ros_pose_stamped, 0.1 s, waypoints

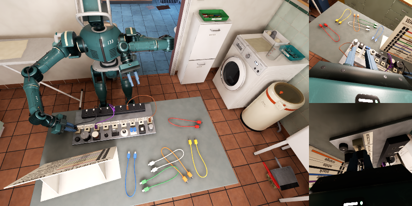R 590 -240 71, 3 57 -82, -100 5 0, 17. L 494 176 318, 73 20 -65, 27 -96 1, 28. Base. Camera 1079 121 968, -54 17 -82, 22 97 6
right_pose: {position: {x: 0.5895, y: -0.2401, z: 0.0708}, orientation: {x: -0.657, y: 0.692, z: 0.208, w: 0.216}}
right_gripper: {position: 0.0170}
left_pose: {position: {x: 0.4937, y: 0.1756, z: 0.3175}, orientation: {x: -0.901, y: -0.127, z: -0.412, w: 0.053}}
left_gripper: {position: 0.0280}
base: {forward: 0.0000, left: 0.0000, turn_left: 0.000}

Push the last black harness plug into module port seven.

right_pose: {position: {x: 0.5891, y: -0.2399, z: 0.0666}, orientation: {x: -0.657, y: 0.692, z: 0.208, w: 0.216}}
right_gripper: {position: 0.0000}
left_pose: {position: {x: 0.4930, y: 0.1757, z: 0.3172}, orientation: {x: -0.901, y: -0.125, z: -0.412, w: 0.052}}
base: {forward: 0.0000, left: 0.0001, turn_left: 0.000}
